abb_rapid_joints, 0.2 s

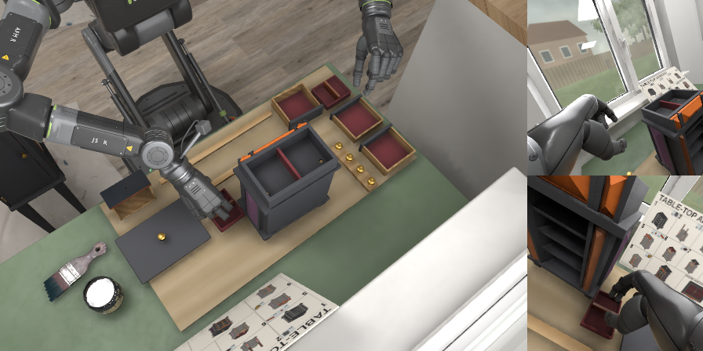R joints 107 41 -124 97 61 -34 79, 574 -154 861, -1 25 -97, 100 5 0, 26, tips 15 26 124, 24 67 125, 6 67 125, -10 40 66, -22 39 60. L joints 115 58 -110 94 109 -16 10, 619 196 1087, 35 -50 -79, -80 28 -53, 21, tips 15 -22 125, 15 -72 125, 7 -43 74, -10 -40 66, -21 -39 59. Torso joints 254. Base. Camera 967 -325 1887, -34 26 -90, 59 81 1
T_ROB_R: MoveAbsJ [107.0,40.7,-123.8,97.3,60.9,-34.2,79.2], vmax, fine, tool0;
T_ROB_R: g_MoveTo 26.3;
T_ROB_R: Set_thumb [15.1,26.0,124.2];
T_ROB_R: Set_index [23.7,67.3,125.2];
T_ROB_R: Set_middle [6.4,67.2,125.1];
T_ROB_R: Set_ring [-9.9,40.0,66.4];
T_ROB_R: Set_little [-21.5,39.0,60.0];
T_ROB_L: MoveAbsJ [115.5,57.6,-110.2,94.3,109.3,-15.5,9.7], vmax, fine, tool0;
T_ROB_L: g_MoveTo 20.6;
T_ROB_L: Set_thumb [15.1,-21.9,124.6];
T_ROB_L: Set_index [15.3,-71.8,125.1];
T_ROB_L: Set_middle [6.7,-43.2,74.1];
T_ROB_L: Set_ring [-10.3,-39.8,65.9];
T_ROB_L: Set_little [-21.4,-39.2,59.3];
Set_torso [253.8];
Set_base [0.0,0.0,0.0];

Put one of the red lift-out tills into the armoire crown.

T_ROB_R: MoveAbsJ [105.1,40.1,-123.6,96.3,58.4,-33.8,81.2], vmax, fine, tool0;
T_ROB_R: g_MoveTo 26.2;
T_ROB_R: Set_thumb [15.2,26.1,124.2];
T_ROB_R: Set_index [23.6,67.1,125.6];
T_ROB_R: Set_middle [6.4,67.1,124.7];
T_ROB_R: Set_ring [-9.9,40.2,65.7];
T_ROB_R: Set_little [-20.8,39.3,59.5];
T_ROB_L: MoveAbsJ [115.3,57.5,-110.2,94.3,109.3,-15.5,9.6], vmax, fine, tool0;
T_ROB_L: Set_thumb [15.2,-21.8,124.6];
T_ROB_L: Set_index [15.2,-72.2,125.7];
T_ROB_L: Set_middle [6.6,-43.2,74.3];
T_ROB_L: Set_ring [-10.4,-39.8,66.0];
T_ROB_L: Set_little [-21.1,-39.4,59.3];
